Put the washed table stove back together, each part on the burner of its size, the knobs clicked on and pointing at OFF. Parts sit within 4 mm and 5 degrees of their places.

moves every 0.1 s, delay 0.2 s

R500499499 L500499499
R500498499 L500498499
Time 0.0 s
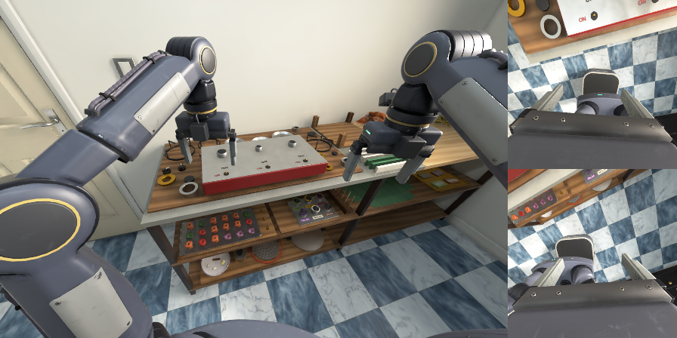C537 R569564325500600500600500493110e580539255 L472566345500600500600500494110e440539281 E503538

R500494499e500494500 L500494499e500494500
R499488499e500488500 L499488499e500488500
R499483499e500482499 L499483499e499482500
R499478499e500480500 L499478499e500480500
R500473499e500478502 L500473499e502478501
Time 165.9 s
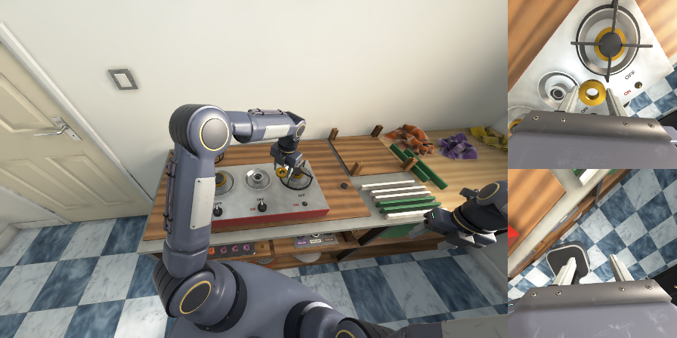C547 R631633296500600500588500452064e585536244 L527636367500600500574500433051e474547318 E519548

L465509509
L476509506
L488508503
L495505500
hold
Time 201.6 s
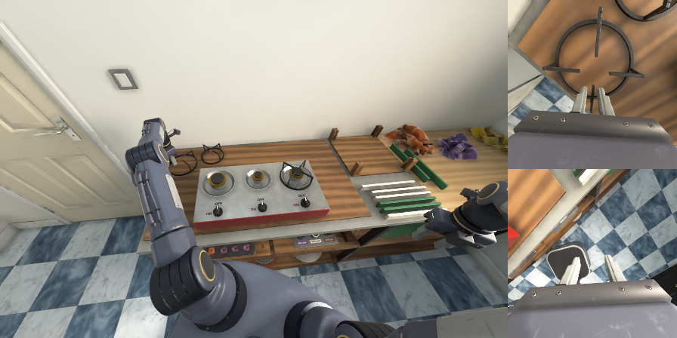C547 R631633295500600500587500451046e584536246 L392667410500600500577500436020e422589340 E519548

hold
hold
hold
L500497498
L500492498
L501484498
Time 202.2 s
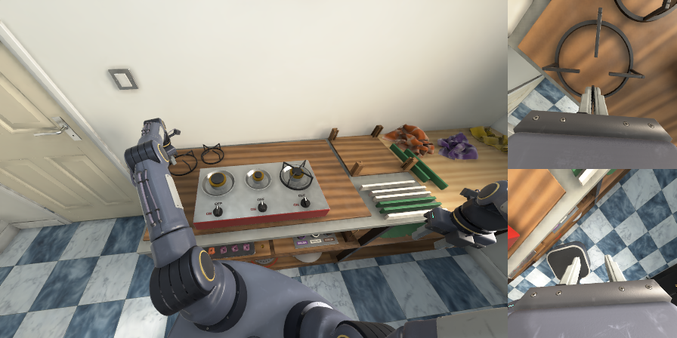C547 R631633295500600500587500451046e584536246 L392667410500600501577500436004e422588340 E519548

L503472497
L506463495
L511460491
L516464487500500499500
L520467484
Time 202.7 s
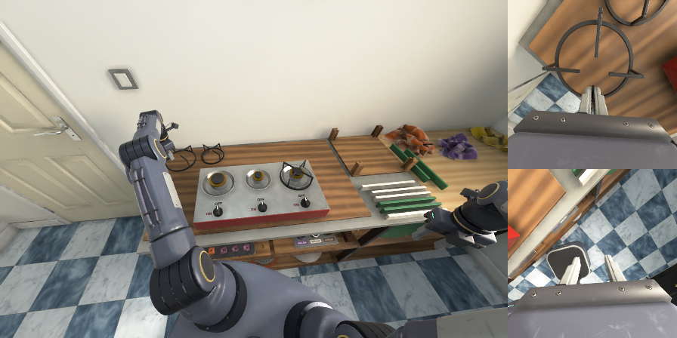C547 R631633295500600500587500451046e584536246 L394655409500600501577501436004e423582338 E519548

L522471481
L526473478
L529476475500499500500
L534478473
L537480470
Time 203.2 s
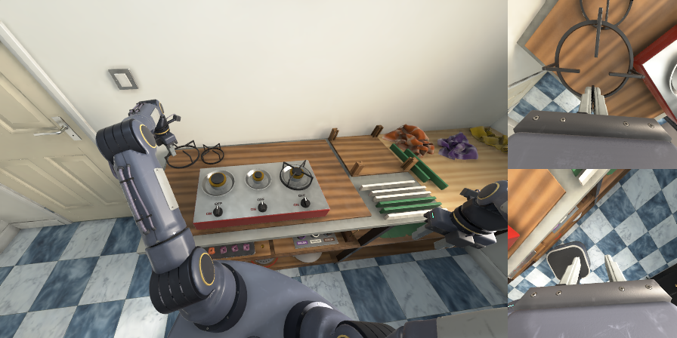C547 R631633295500600500587500451046e584536246 L405640399500600500577500436004e428564328 E519548

L538483468
L538485467
L540487467
L540488467500499499500
L541490467
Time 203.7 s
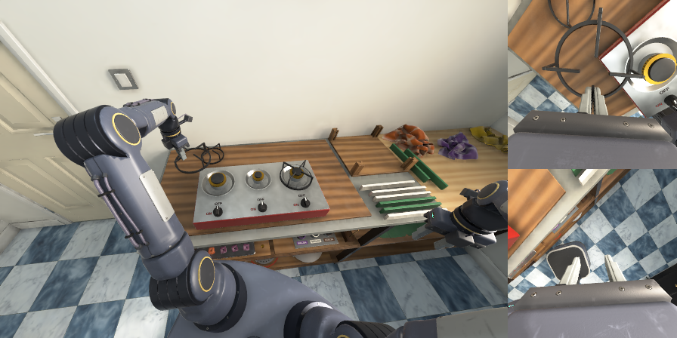C547 R631633296500600500587500451046e584536246 L427631382500600500577501437004e434545308 E519548

L541491467
L539492468
L537494469
L531499474
L522503481
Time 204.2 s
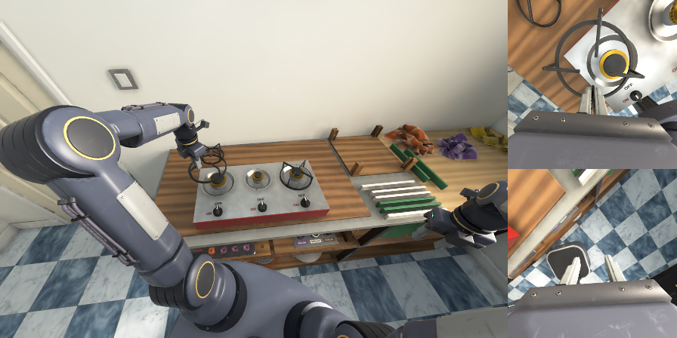C547 R631633296500600500587500451046e584536246 L446627366500600501578500437004e436538296 E519548

L512505489
L505505495
L502503498
hold
hold
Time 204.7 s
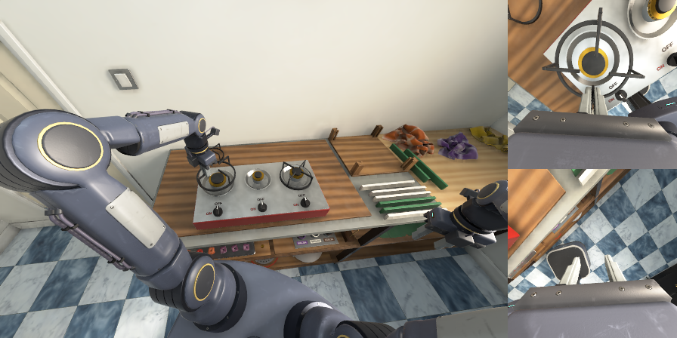C547 R631633296500600500587500451046e583536246 L454630360500600500578500437004e436537291 E519548

hold
hold
hold
L499498500
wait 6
L500508500501499500500
L500517500
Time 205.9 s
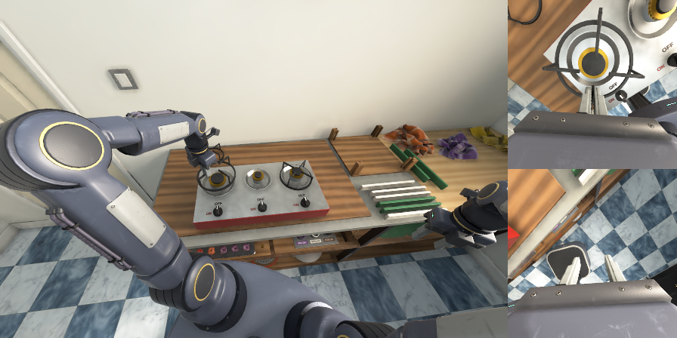C547 R631633296500600500587500451046e583536246 L454630360500600500578500437004e436537291 E519548

L500522500
L500521499
L499517499
L499513498
L500509499
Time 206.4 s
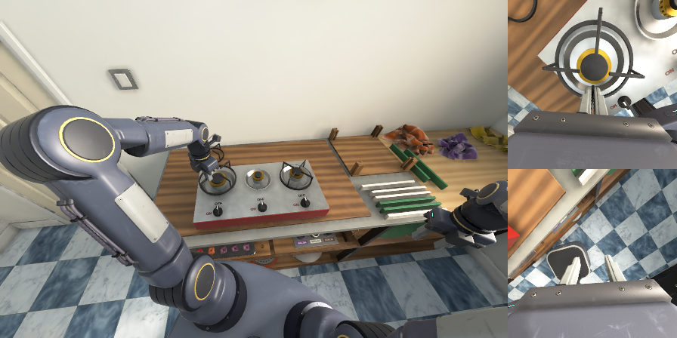C547 R631633296500600500587500451046e583536246 L454639360500600501578500438004e437538296 E519548

L500507499
L500505499
L500504499
L500503499
hold
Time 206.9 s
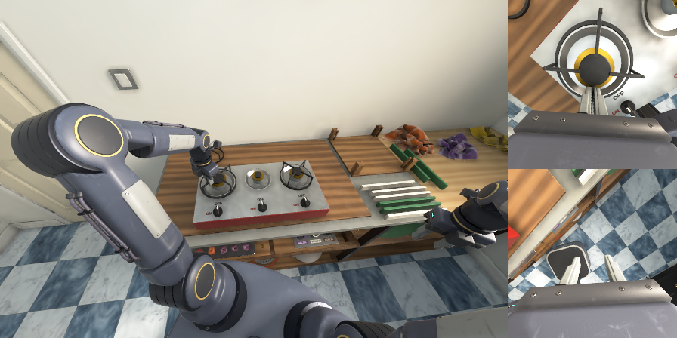C547 R631633296500600500587500451046e583536246 L454645360500600501578500438004e437539299 E519548

hold
hold
L500500500500500501512
hold
L500500499500500500500
hold
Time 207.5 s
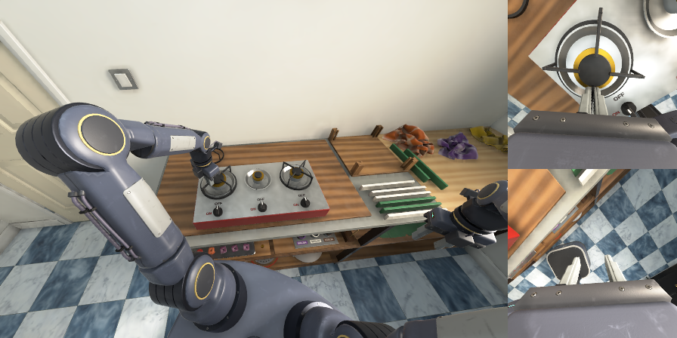C547 R631633296500600500587500451046e584536246 L454646360500600501578501438004e437539300 E519548

L499495499
L499489499
L499482501
L498477505
L496478513501500499500
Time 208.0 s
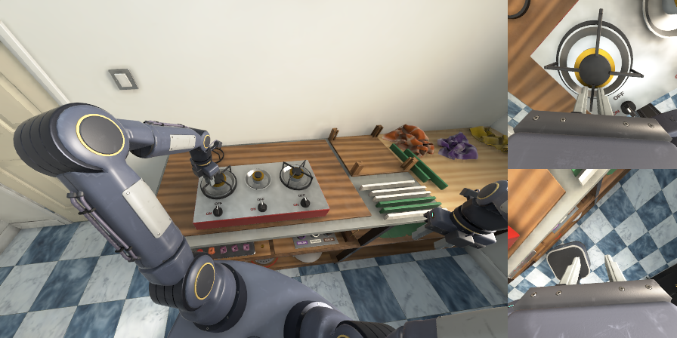C547 R631633296500600500587500451046e583536246 L454644360500600501578501438016e437539299 E519548

L493483521502500498500
L490490528502500498500
L487495536502500498500
L485501541503500498500
L484506546504500498500
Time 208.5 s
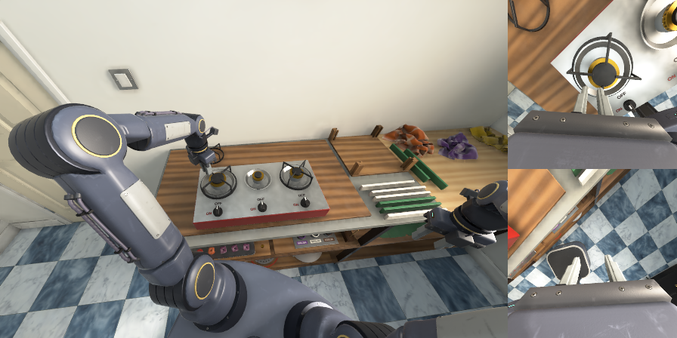C547 R631633296500600500587500451046e583536246 L451634369502600503578500438016e437539300 E519548

L483509548504499497500
L483511548504499497500
L483513548504500497500
L484514548504500497500
L484516546504500497500
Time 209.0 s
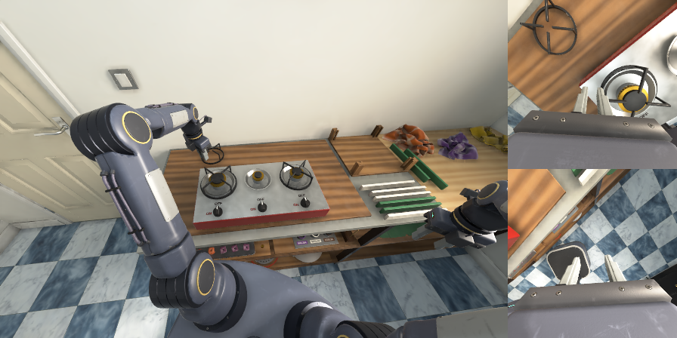C547 R631633296500600500587500451046e584536246 L443638393506599508579500438016e437548316 E519548

L484519545504499498500
L486521541504499498500
L489522535504500498500
L491522526503500499500
L494521518502500499500
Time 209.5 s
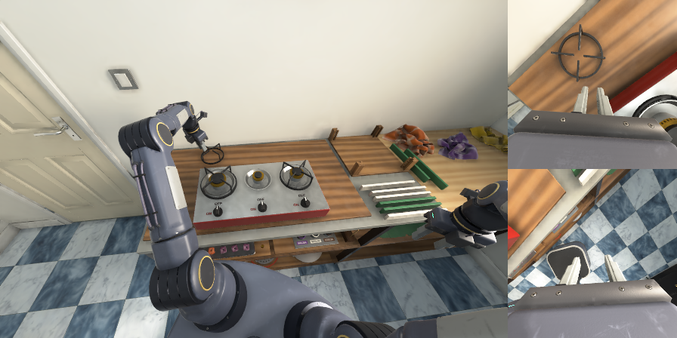C547 R631633295500600500587500451046e584536246 L435647418511598514579500439016e436567335 E519548

L497517510
L498512504
L499506501
hold
hold
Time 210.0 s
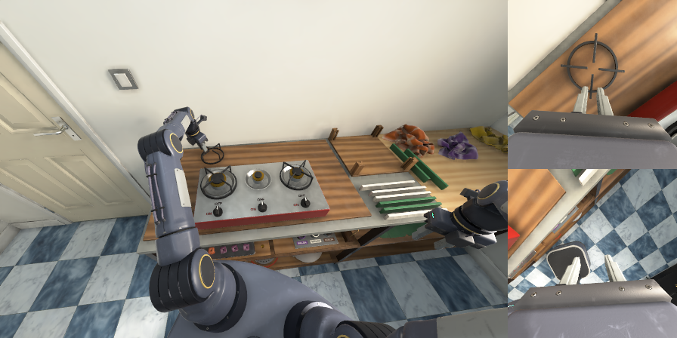C547 R631633295500600500587500451046e584536245 L432658427513598516579500438016e435580342 E519548

hold
hold
hold
L501498498
hold
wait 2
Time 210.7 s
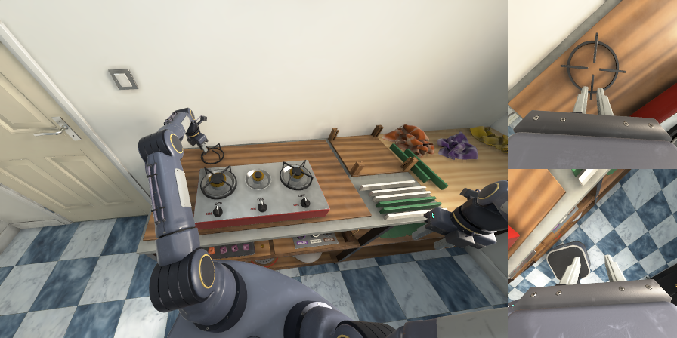C547 R631633295500600500587500451046e584536246 L432658427513598516579500439016e435581342 E519548

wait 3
L500506500501500500504
L500513500
L500517500
L500515500
L500511499
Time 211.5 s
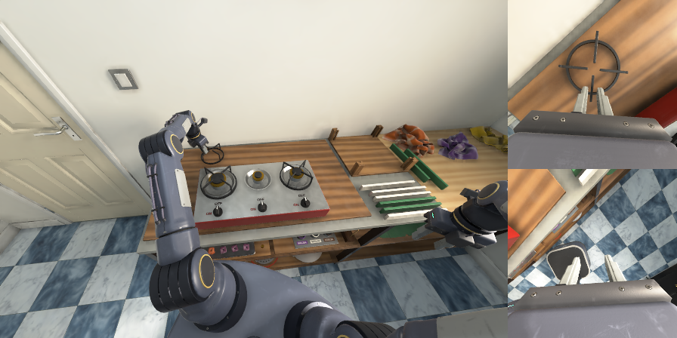C547 R631633295500600500587500451046e584536246 L432662427513598517579500439016e435581342 E519548

L500506499
L500502499
hold
hold
hold
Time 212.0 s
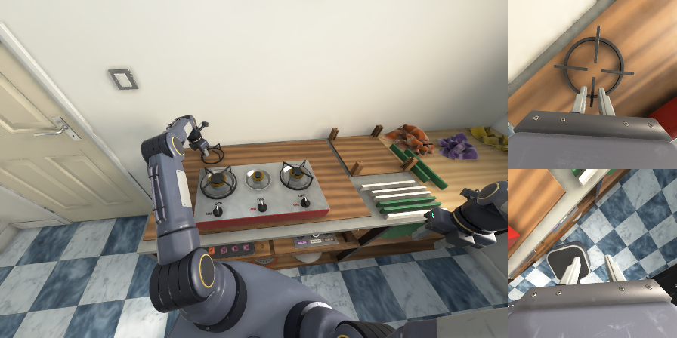C547 R631633295500600500587500451046e584536246 L432667427513598517579500439020e435584343 E519548

L500499499500501500480
hold
hold
hold
hold
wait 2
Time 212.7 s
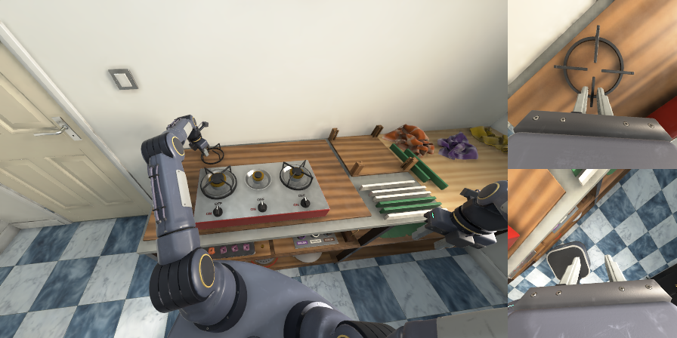C547 R631633295500600500587500451046e584536246 L432667427513598517578500438009e434584344 E519548

hold
L500495499
L500488498
L501478498
L503470497
L506465494
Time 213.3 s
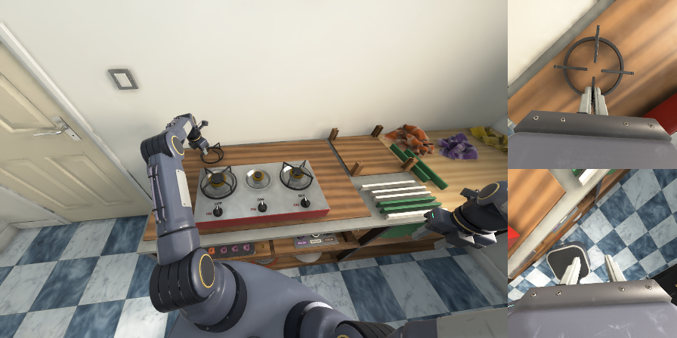C547 R631633295500600500587500451046e584536245 L432662427513598517578500438004e435582342 E519548

L509464491
L512466488
L515467485
L519468481
L522471478
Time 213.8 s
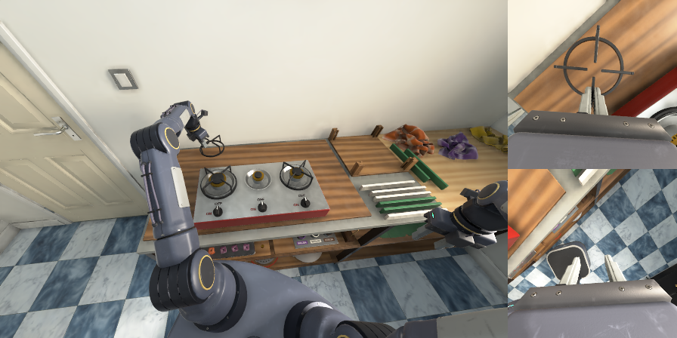C547 R631633295500600500587500451046e584536245 L436647423513598517578501438004e436573338 E519548

L524474476
L526477474
L529479472
L533481469
L535483466
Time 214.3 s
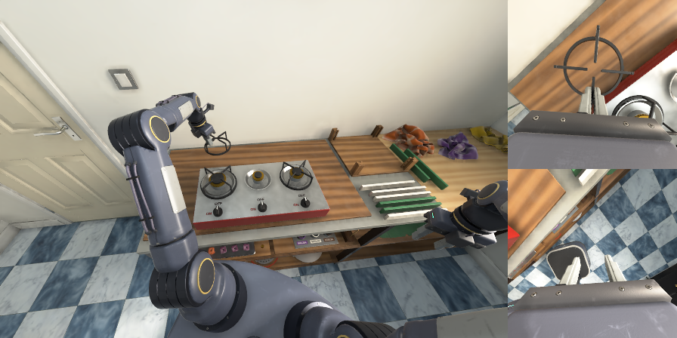C547 R631633295500600500587500451046e584536246 L449634411513598517578501438004e439557327 E519548

L537485464
L538487463
L537489464
L538490464500501499500
L539491463
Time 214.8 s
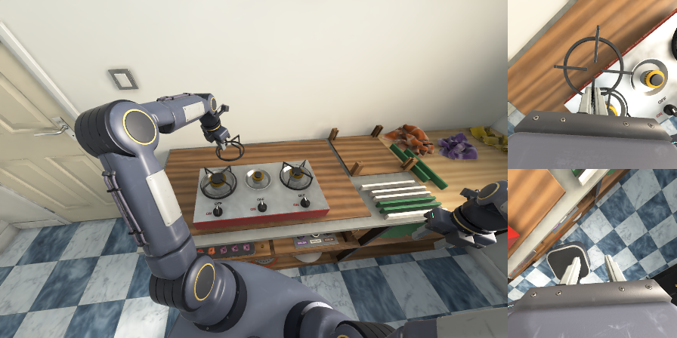C547 R631633296500600500587500451046e583536246 L470626392512598517578501438004e443543310 E519548

L538493462
L537495463
L535499465
L532502469
L525507476
